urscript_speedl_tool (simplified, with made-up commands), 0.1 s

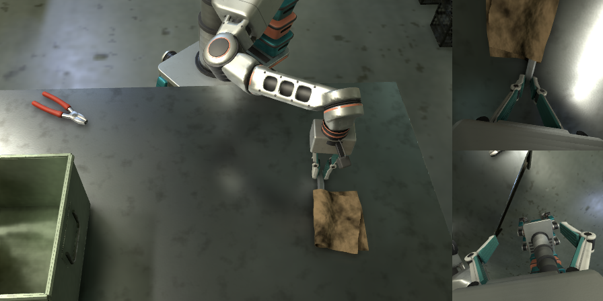R -239 805 1151, 0 100 0, -68 0 73, 144. L 273 1061 713, 0 100 0, -100 0 7, 16. Camera 1083, 2 81 59, 100 -2 0

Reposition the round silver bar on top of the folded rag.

right: speedl(in_tool([0.000, 0.000, 0.000, 0.00, 0.00, 0.00]), a=5)
right: rq_move(0)
left: speedl(in_tool([-0.184, 0.007, 0.000, 0.00, 0.00, 0.00]), a=5)
left: rq_move(255)
